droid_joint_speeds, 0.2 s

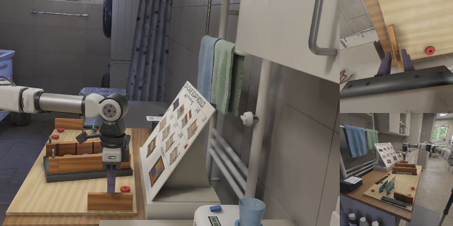R joints 65 96 -94 48 -82 91 -17, 755 -450 85, 0 1 -100, 1 100 1, 26. Torso joints 616. Camera 760 -1424 552, 14 96 -25, 99 -13 7

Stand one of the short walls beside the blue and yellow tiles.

[0.04, -0.12, -0.05, 0.09, -0.05, -0.13, 0.04, 0.76, 0.000]
